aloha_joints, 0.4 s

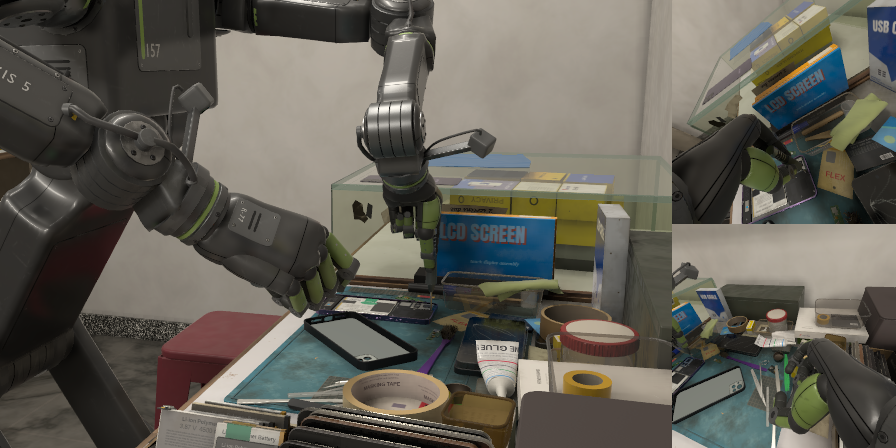R joints 106 86 -145 124 31 -6 92, 370 -243 135, 0 65 -76, 100 0 0, 16, tips 17 25 107, 17 69 108, 6 44 74, -10 40 66, -21 39 59. L joints 84 6 -116 87 -101 103 -1, 430 91 85, 8 5 -100, 6 -100 -5, 1, tips 17 -34 124, 16 -56 126, 6 -45 62, -10 -44 55, -20 -38 54. Torso joints 449. Base. Camera 609 -901 349, -29 93 -21, 95 30 -1
[1.470, 0.105, -2.025, 1.519, -1.762, 1.793, -0.014, 0.02, 0.017, -0.034, 0.124, 0.016, -0.056, 0.126, 0.006, -0.045, 0.062, -0.010, -0.044, 0.055, -0.020, -0.038, 0.054, 1.846, 1.496, -2.537, 2.159, 0.548, -0.101, 1.599, 0.17, 0.017, 0.025, 0.107, 0.017, 0.069, 0.108, 0.006, 0.044, 0.074, -0.010, 0.040, 0.066, -0.021, 0.039, 0.059, 0.449, 0.000, 0.000, 0.000]

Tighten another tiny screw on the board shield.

[1.514, 0.133, -2.094, 1.668, -1.900, 1.715, -0.163, 0.00, 0.018, -0.052, 0.118, 0.020, -0.036, 0.118, 0.006, -0.045, 0.062, -0.010, -0.044, 0.055, -0.020, -0.038, 0.055, 1.846, 1.495, -2.538, 2.159, 0.549, -0.101, 1.599, 0.17, 0.017, 0.025, 0.107, 0.017, 0.069, 0.108, 0.006, 0.044, 0.073, -0.010, 0.040, 0.066, -0.021, 0.040, 0.059, 0.449, 0.000, 0.000, 0.000]
